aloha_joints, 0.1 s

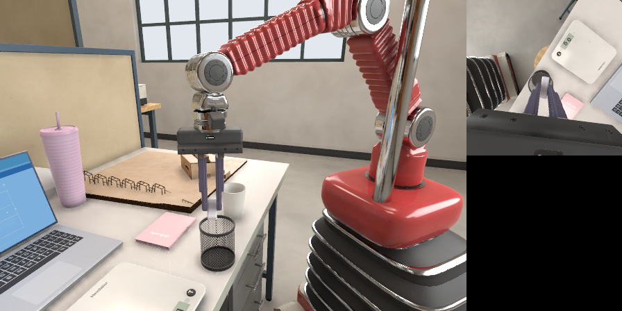R joints -93 36 78 3 64 -68, -21 655 914, -5 2 -100, 35 94 1, 19. Camera -536 839 1207, 86 -39 -32, -42 -91 -1
[-1.615, 0.631, 1.367, 0.050, 1.119, -1.192, 0.15]

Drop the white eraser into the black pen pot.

[-1.614, 0.624, 1.387, 0.050, 1.106, -1.193, 0.00]
